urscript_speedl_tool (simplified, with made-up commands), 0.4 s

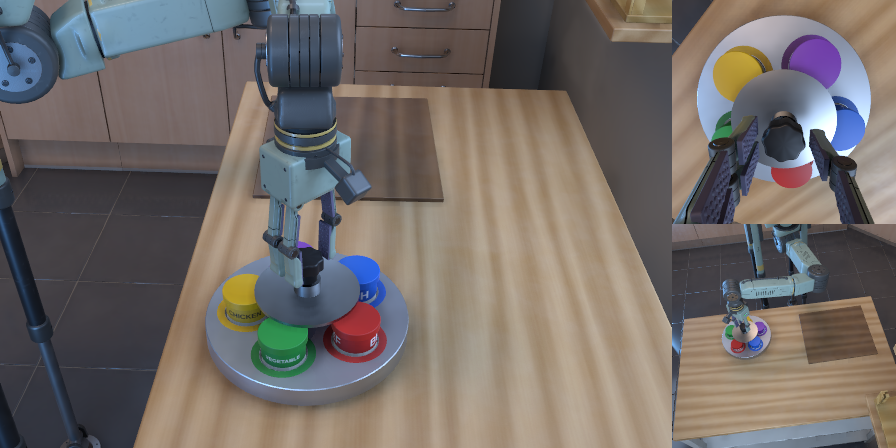R -27 543 680, 0 100 0, 73 0 68, 48. Camera 659, 1 59 81, 100 -1 0

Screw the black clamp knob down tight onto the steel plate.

speedl(in_tool([0.000, -0.001, -0.031, 0.00, 0.00, 0.00]), a=5)
rq_move(152)
